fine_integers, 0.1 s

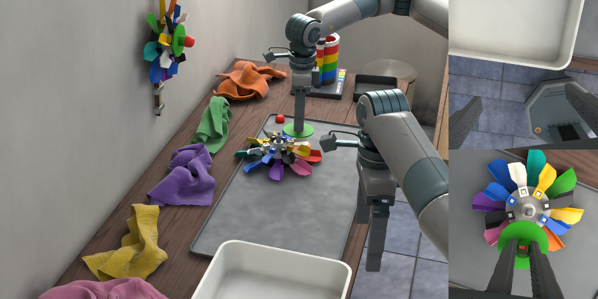R 573 -406 116, -1 0 -100, -6 -100 0, 20. L 492 231 227, 0 0 -100, 0 -100 0, 128. Camera 720 1313 1048, 2 -86 -51, -100 -3 0
57339,-40630,11582,-31369,1017,94,1975,49243,23129,22707,-31394,-5,21,12800

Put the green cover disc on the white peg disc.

57620,-40885,11370,-31407,1093,38,3,49197,23133,22732,-31402,-3,4,12800
